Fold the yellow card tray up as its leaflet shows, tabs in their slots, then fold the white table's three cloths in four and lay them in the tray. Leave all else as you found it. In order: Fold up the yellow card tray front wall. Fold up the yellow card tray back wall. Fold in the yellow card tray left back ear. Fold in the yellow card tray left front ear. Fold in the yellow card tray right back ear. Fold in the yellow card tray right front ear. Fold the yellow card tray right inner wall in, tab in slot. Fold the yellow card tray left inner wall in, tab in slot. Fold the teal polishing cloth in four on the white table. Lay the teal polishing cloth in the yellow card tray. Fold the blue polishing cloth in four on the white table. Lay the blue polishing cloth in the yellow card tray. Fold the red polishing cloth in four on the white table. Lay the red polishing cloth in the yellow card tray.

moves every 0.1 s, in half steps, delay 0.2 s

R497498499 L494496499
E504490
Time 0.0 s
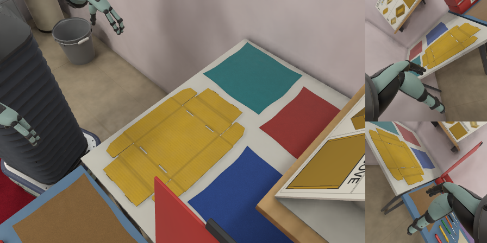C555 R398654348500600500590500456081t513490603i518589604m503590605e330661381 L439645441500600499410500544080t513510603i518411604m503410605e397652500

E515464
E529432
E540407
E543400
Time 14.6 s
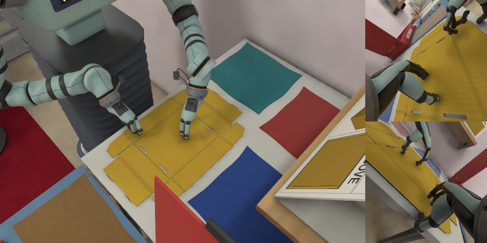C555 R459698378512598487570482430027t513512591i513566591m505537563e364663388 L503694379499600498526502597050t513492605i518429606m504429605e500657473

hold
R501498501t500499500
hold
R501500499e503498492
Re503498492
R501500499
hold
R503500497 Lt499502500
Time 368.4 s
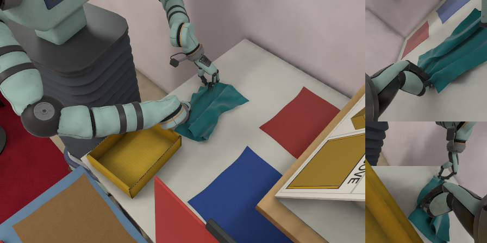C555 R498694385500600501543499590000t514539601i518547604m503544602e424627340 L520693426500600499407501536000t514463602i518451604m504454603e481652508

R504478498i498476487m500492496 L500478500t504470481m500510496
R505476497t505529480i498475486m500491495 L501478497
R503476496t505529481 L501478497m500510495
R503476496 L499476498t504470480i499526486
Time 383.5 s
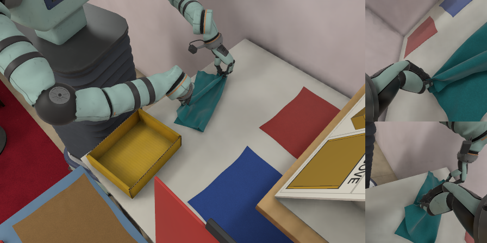C555 R501688399496600492546509589000t515540602i519547605m506544604e432621344 L533689434492600503409492540000t517460602i518451606m506461602e483650511

R496502502482500510500 L492498502510500518500
R497508499 L496504500506500511500
R496512500 L497508499
R496514500 L497510499
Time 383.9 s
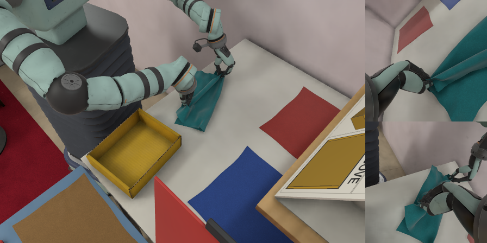C555 R501689399489597479544524586000t515540602i519547605m506544604e438617348 L532690435479597509411477538000t517460602i518451606m506461602e485649507

R496514500 L499508498t502470480i498529484
R495508498t502522487i497480490m498493496 L497504499t500478487i498523488m498502498
Rt499505498i498492497m498499499 L496500500499500498500t497495497i499511495m498497501
R495498496502500499500t498490502i499502499m498506501 L495496503500500496500t496510502i500500499m499489504
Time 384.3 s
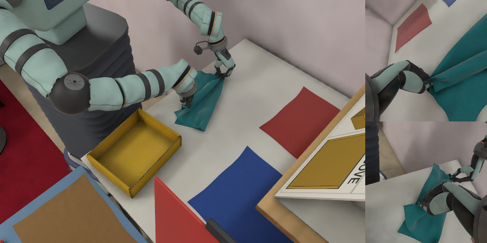C555 R501692399489597479544524586000t515540602i519547605m506544604e439619349 L532692435478597509411476538000t517460602i518451606m506461602e485649506

R494498497504500498500t498490503i499501500 L495496503500500496500i499502499m499490504
R494496497504500498500t498484502i499505499m498509501 L494496501498500496500t495516502i500496499m499486503
R495496496504500498500t499492501i499503500m499504501 L493496499498500496500t498508501i500497500m500495501
R495496496504500498500t500493500i500506500m500506500 Lt499508501i500494500m500494500
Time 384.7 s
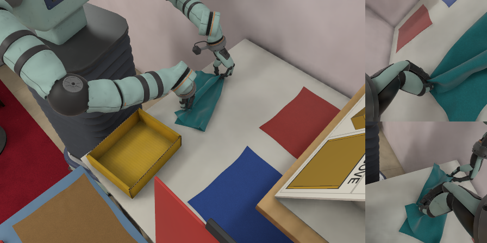C555 R501692399490598481544522587005t513532604i518549605m504549605e438620349 L531692435480598508410479538003t514468604i518451605m504452605e484649507

R494496497504500498500t501498500i500503500m500502500 L496498500498500496500t500502500i500497500m500498499
R494498497504500498500t501496500i500506500m500505500 L494496501t501505500i500494500m500495500
R496498497504500498500t500498500i500503500m500502500 L494496501500500496500t501502500i500497500m500498500
R496498497t500495500i500505500m500505500 Lt500505500i500494500m500495500
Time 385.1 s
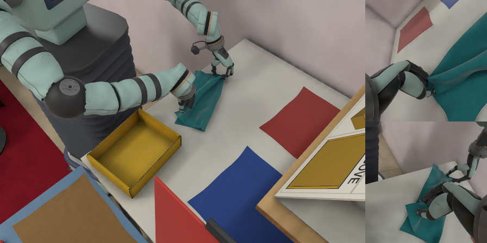C555 R501692398491598483545519587018t513524604i518555605m503555605e436620347 L531692435483598507410481539018t512476604i518446605m503445605e484650508

R494496497503500496500t500497500i500502500m500502500 L493498499498500496500t500502500i500498500m500498500
R494496497t500494500i500505500m500506500 L493496499t500506500i500495500m500494500
R495496496504500498500t500498500i500502500m500502500 L494496501498500496500t500503500i500498500m500498500
R495498496t500494500i500506500m500506500 Lt500506500i500494500m500494500
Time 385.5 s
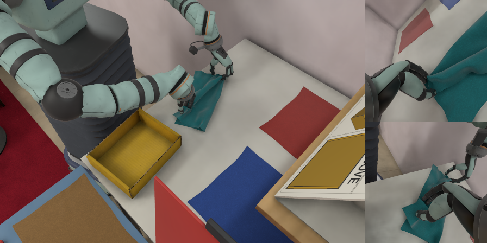C555 R500692398493599485545517588027t513520604i518559605m503559605e435621346 L530692436485599506409484539027t512480604i518441605m503441605e483650509

R494496497504500498500 L494496501498500496500
R495484498507500496500 L494484501498504492500
R495472498509500495500 L495472498497510490500
R496468497511500494500 L495466498494510489500
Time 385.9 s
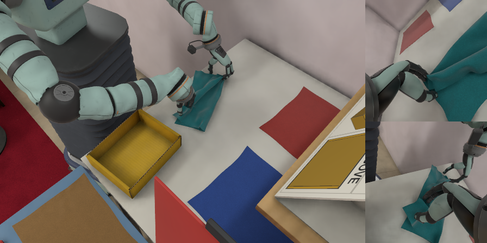C555 R500691397494599488545513588038t513514604i518565605m503565605e434621345 L530691436488599505409487539038t512486604i518435605m503435605e482651510

R496468497512500493500 L496466500494510489500e512486521
R495468498511500494500 L496468500494510489500
R495470498509500495500 L496470500497510490500
R496480497508500498500 L496480500497506495500
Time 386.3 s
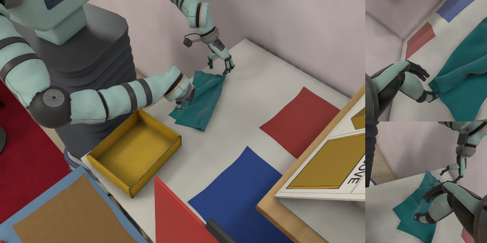C555 R500685397498600496546504589040t513513604i518566605m503566605e430620341 L530684436496600501412496547039t512487604i518434605m503434605e482649514

L496492500499502498500
R497498499500500500500
hold
R496500500 Lt500499500
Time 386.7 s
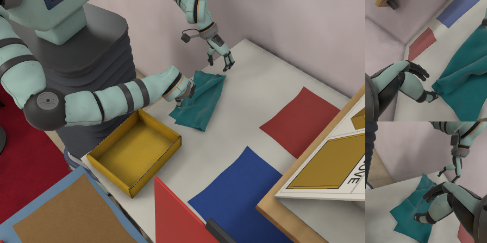C555 R500681397500600500546500589040t513513604i518566605m503566605e429620339 L530681436500600500413500550039t512487604i518434605m503434605e483648517

R493504504500498500500 L499502494500506500500i500501500m500501500
R491510509500496500500 L499506489499510498500i500502500m500502500
R491512512 L499508489499512498500t501494500i500503500
R492512511502496499500 L499508489500512500500t500498500i500502500m500502500
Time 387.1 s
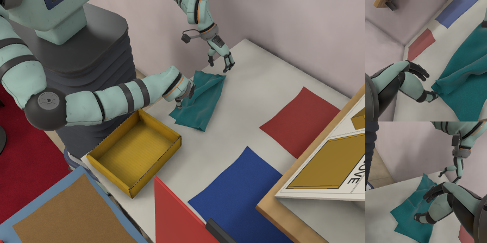C555 R500682398500600500545500589040t513513604i518566605m503566605e429620340 L530682435500600500415500552038t512486604i518435605m503435605e483648517

R492510511 L499508489500512500500t500495500i500503500m500502500
R492510511499496498500i500499500 L499506489500512500500t501488498i500508499m500505499
R491512512 L499506489500512500500t500498500i500501500m500501500
R491512512500498500500 L498508488499512498500t500503500i500500501m500501500
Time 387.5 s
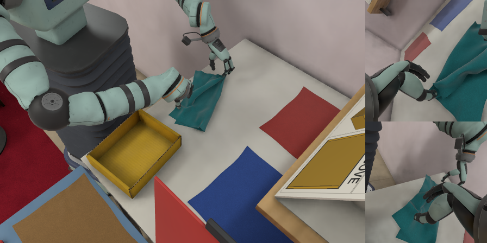C555 R499685400500600500542500591040t513513604i518566605m503566605e429623341 L531685433500600500420500560031t513482604i518438605m503437605e484647516

R492512511502496499500 L499508487499512498500i500498501
R491510509502496499500 L499506489500510500500
R494506506 L497504495500506500500
hold
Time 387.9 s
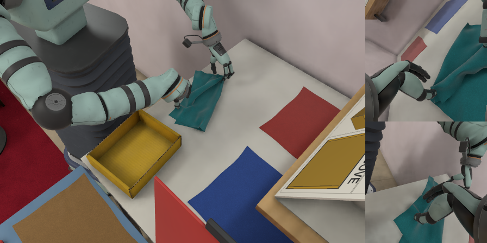C555 R498689403500600501540499592040t513513604i518565605m503566605e429625343 L531687430501600499426501567029t513481604i518439606m503439605e486646516

hold
L497496499
Lt500498500i500502499m500502500
R495502498 L496500497495502496500t500494499i500506499
R495508498502500499500 L495504498493504492500t500499500i500503500
R496510497 L496508500492504490500t500496500i500502500m500501500
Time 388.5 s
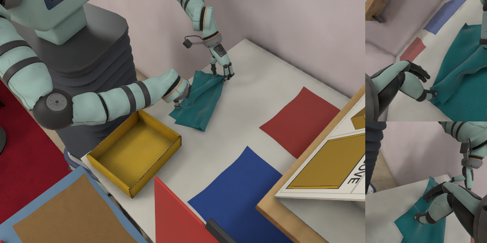C555 R498689403500600501539499592040t513513604i518565605m503566605e429626344 L531687430501600499427501568029t513482604i518440605m503439605e486646516

R496510497502500499500 L496508500491504491500t501483495i500510497m500506498
R495510498502500499500 L495508498494504494500t500499500i500501500m500501500
R495510498502500499500 L496510500496502497500t501490497i500507498m500504499
R496508497502500499500 L497510499496500497500t499508502i500494501m500499501
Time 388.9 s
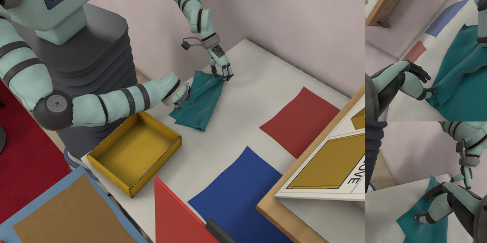C555 R498692403501600502539498592040t513513604i518565605m503566605e428627344 L531689430507600493429510570018t513475603i518446604m503442604e483647518

R496504497 L497508499i500495501m500499501
R496504500 L497508499499500498500t499508502
R496504500 L496510500498500496500
hold
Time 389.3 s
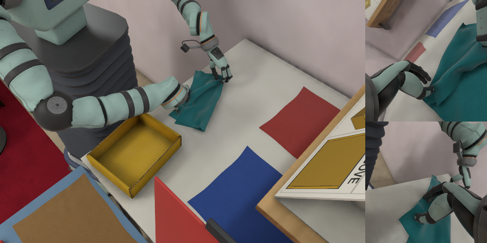C555 R497694403501600503539497592040t513513604i518565605m503566605e428629345 L531692430509599491430513570017t513475603i518445604m503444605e482648519

hold
hold
Rt500505500i500497500m500499500
Rt501516497i500490498m500495499
Rt502526493i500484496m500491498
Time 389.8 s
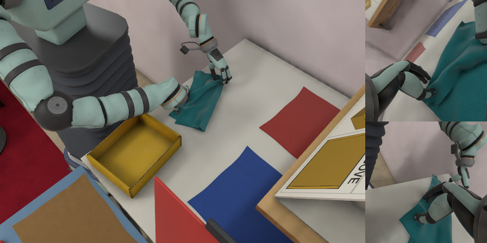C555 R497695403501600503539497592040t513513604i518565605m503566605e428629345 L531693430510599490430514570022t512478604i518443605m503443605e481649519

Ri500486497m500491498
Rt501510498i500493499m500493499
R497498499t500498502i500499501m500497500
Rt499495503i500501501m500499501
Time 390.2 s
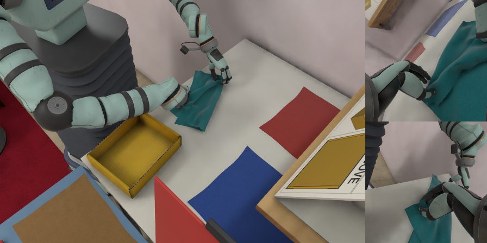C555 R497695403501600503539497592007t514535599i518551602m503558603e428629345 L531693430510599490430514570022t512478604i518443605m503443605e481649519

Rt499491503i500505501m500502501
Rt499487503i500508502m500504501
R496498500t499487503i500509502m500504501
hold
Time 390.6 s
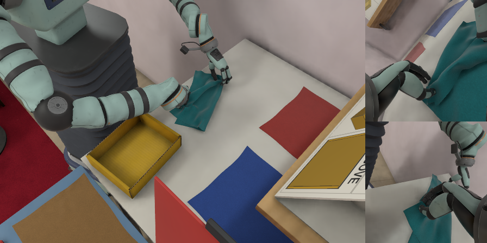C555 R497695403501600503539497592009t514532602i518551603m503555604e428629345 L531693430510599490430514570022t512478604i518443605m503443605e481649519

hold
Rt500496500
hold
Rt500499500i500498500m500499500
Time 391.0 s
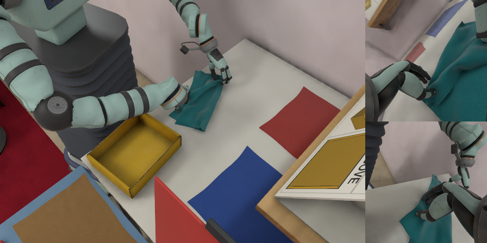C555 R497695403501600503539497592026t512520604i518560605m503559605e428629345 L531693430510599490430514570022t512478604i518443605m503443605e481649519

Rt501507499i500496499
Rt501516496i500490498m500496499
Rt502525492i499485496m500493498
Rt504531485i499480492m501489496 Lt501498500i500501500m500501500
Rt503521490i499486494m501491497 Lt501489498i500507499m500504499
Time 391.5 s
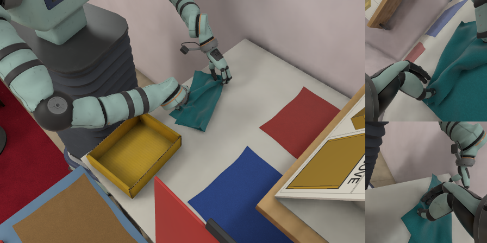C555 R497695403501600503539497592013t513529602i518553604m503557604e428629345 L531693430510599490430514570022t512478604i518443605m503443605e481649519

Rt502511495i500491496m500495499 Lt500497500i500501500m500501500
Rt501504499i501494498m500500501 Lt501489497i500507498m500504499
Rt501502500i501495499m500501501 Lt500503501i500500501m500501501
Rt500498502i500497500m500502502 Lt500496499i500503499m500502499
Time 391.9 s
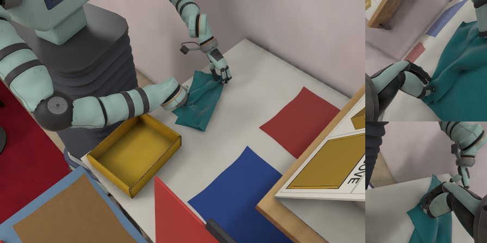C555 R497695403501600503539497592000t513539600i517549603m504549602e428629345 L531693430510599490430514570014t513472603i518447605m503445605e481649519

Rt500497502i500498500 Lt501488496i499508497m500505498
Rt500496502i500499500 Lt500504501i500498500m500500501
Rt500497501 Lt500502501i500498501m500500501
Rt500495502i500501501 Lt501489496i500507498m500504499
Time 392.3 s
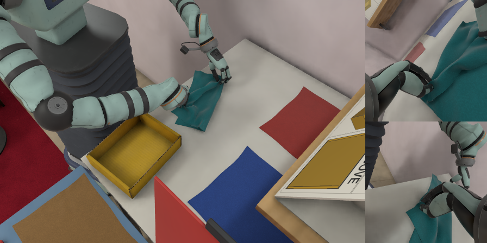C555 R497695403501600503539497592001t513536602i517549604m504550604e428629345 L531693430510599490430514570002t513465602i517452603m503449604e481649519

Rt499494502i500502501m500501501 Lt503474487i499518493m501509496
Rt500494502i500503501 Lt503476488m501509496
Rt500498501i500501501 Lt504473484i499520491m500509496
Rt501512496i500493498m500497499 Lt505472483i501520490
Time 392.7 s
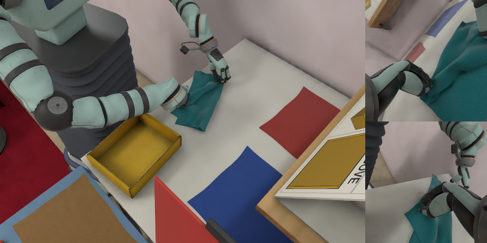C555 R497695403501600503539497592007t513531604i517550605m504551605e428629345 L531693430510599490430514570000t513464602i516452603m504453603e481649519

Rt503525489i499484494m500492497 Lt505474485
Rt503528486i499482492m500491496 Lt504479489i499517492m501506498
Rt505529482i499480489m500490495 Lt505473483i499522489m501508496
Rt505530480i499478488 Lt506471482i499523488m501509496
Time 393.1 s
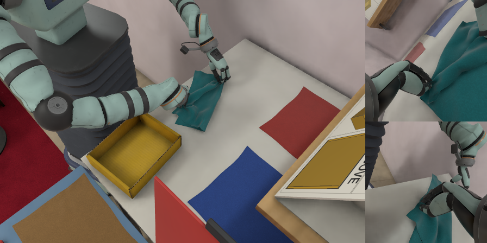C555 R497695403501600503539497592000t513536602i517547604m504547604e428629345 L531693430510599490430514570000t512462602i517452604m503454603e481649519

Rt505530480i499477488m501491496 Lt506471481i499524487
Rm501491496 Lm501509495
Rt505530480 Lt506470481m500510495
Ri498477487m500491495
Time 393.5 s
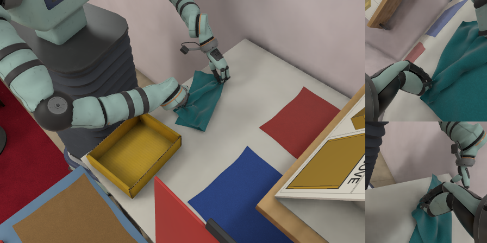C555 R497695403501600503539497592000t513538602i518547604m504545603e428629345 L531693430510599490430514570000t512462602i518452604m504455603e481649519

Rt506531480i499476487
Lt506470480i498525486
Li498526486
Rt506531479m502490495
R501490497 L497494499501498502500
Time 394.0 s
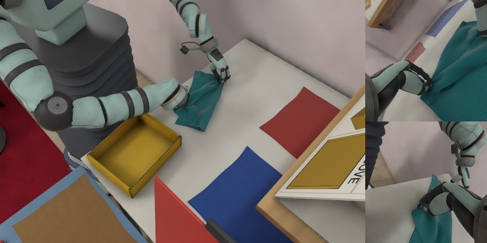C555 R497695403501600503539497592000t513539602i518547605m502545603e428629345 L531693430510599490430514570000t512462602i518452605m501456603e481649519

R504480495498502501500 L498488501504496503500t506469480m503510495
R506476494e521480505 L500484500504496503500
R505478493498502501500i498475486 L500484500504496503500
R506476494497502499500 L497484499502496504500t506469479i497526486
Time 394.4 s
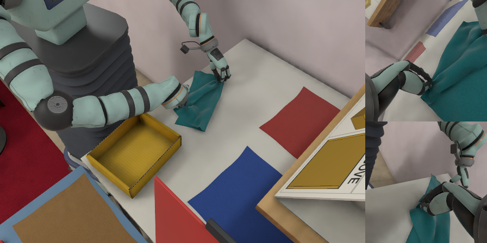C555 R498693403501600503540497592000t514539602i518547605m506545604e428628345 L531692430509599491429513569000t512462602i518453605m501456603e481649518

R507476496498504501500 L497484499502496504500
R506476494498504501500 L498484501504496503500
R506476494498502501500 L498484501504494503500
R513474491498502501500 L501484502504492503500t507469479
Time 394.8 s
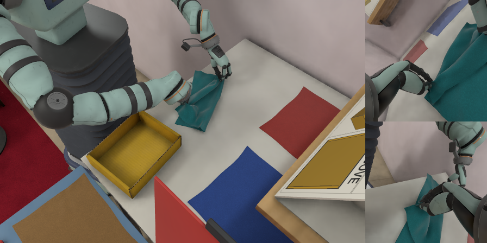C555 R500688401500600501542499591000t514538603i518547605m506545604e430624344 L532689430507600493427510567000t512461602i519454605m501456604e482648517

R520472487500504500500 L503484501504490503500m503511494
R523472487499504498500 L503484501503490505500
R525470486499504498500 L503482501503490505500
R524470485500504500500 L503482501504488503500
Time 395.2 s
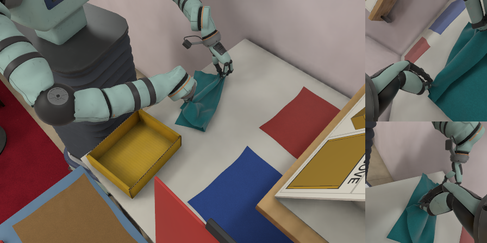C555 R504683399500600500544500590000t514538603i518547605m506545604e432621343 L533686431505600496423506563000t511461602i519454605m502456604e483648516

R524470485500504500500 L504482503504488503500
R525470486500506500500 L504482503504488503500
R522472486500506500500 L501484502502490504500
R513480491 L500488500501494502500
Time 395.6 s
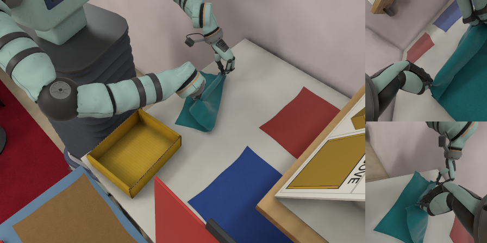C555 R510677396500600500546500589000t514538603i518547605m506545604e435617344 L534683431502600499417502556000t512461602i520455605m507455604e484648513

hold
L498498501502498499500
hold
hold
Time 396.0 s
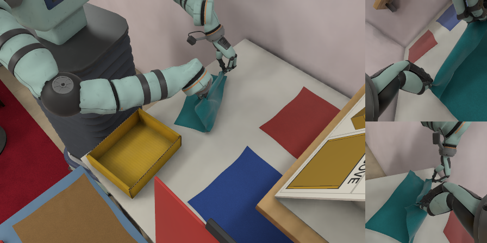C555 R514673394499600500548500588000t514538603i518546605m506545604e437615345 L535681431500600499415500552000t513461602i520455605m507455605e485648512

R487504501496496500500 L489496504503496505500
R480510504492492502500 L481496506505494509500
R476512506493490504500 L477498508506492511500
R476512506491488505500 L477498508506490511500
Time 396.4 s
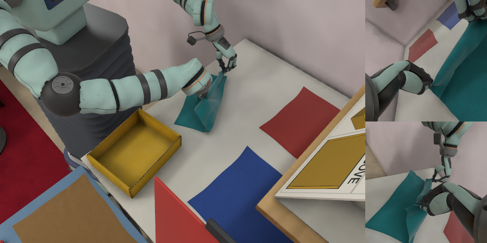C555 R513674395499600499547501588000t514538603i518546605m506546604e437615345 L534681432499600501413498550000t513461602i520455605m507455605e485648511

R478512505491490505500 L478498510506490511500
R478514505492490502500 L478500510506492511500
R478516505492488502500 L480506509506494511500e504496495
R480516504490488503500 L481512506507494512500
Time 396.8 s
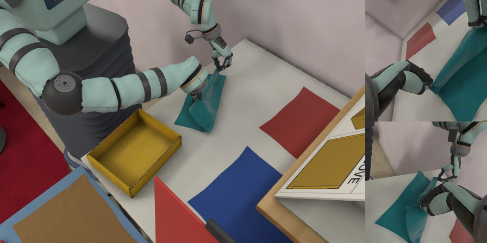C555 R509677396496600492540508591000t514538602i518546605m506546604e438615346 L529681434491599504411490544000t513461602i520455605m507455605e483650510

R481518506490488503500 L482514508507494512500
R482520505492488502500 L482514508506494511500
R482518505492488502500 L482514508506494511500
R481518503490488503500 L482516508506494511500
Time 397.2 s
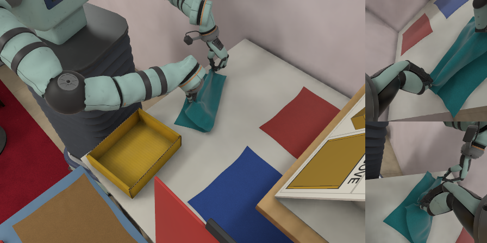C555 R505681397496599485531515594000t514538602i518546605m506546604e438616347 L525683436481598508410480539000t513461602i520454605m507455605e483650509

R485516502493492504500 L485514506
R491514500496494502500 L490512503
R492514502497496499500 L494512501500500500500
R492514502497496499500 L494512501
